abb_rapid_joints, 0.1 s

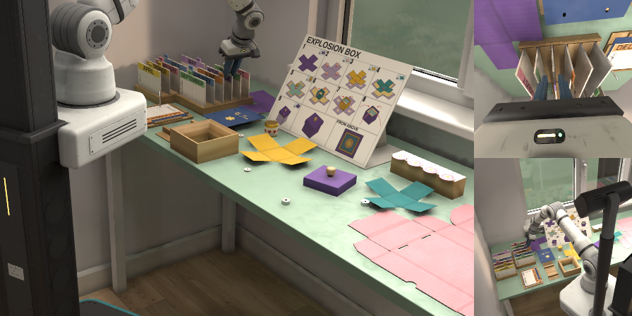R joints 9 59 76 36 44 -100, 743 -17 92, 18 39 -91, -91 42 0, 20. Torso joints 575. Base. Camera -1118 -1030 713, 81 43 -40, 47 -88 3
MoveAbsJ [9.1,59.2,75.6,36.0,44.1,-100.3], vmax, fine, tool0;
g_MoveTo 20.1;
Set_torso [575.5];
Set_base [0.0,0.0,0.0];

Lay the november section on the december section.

MoveAbsJ [9.1,61.4,75.3,37.3,42.5,-101.9], vmax, fine, tool0;
Set_base [-0.1,0.0,0.0];
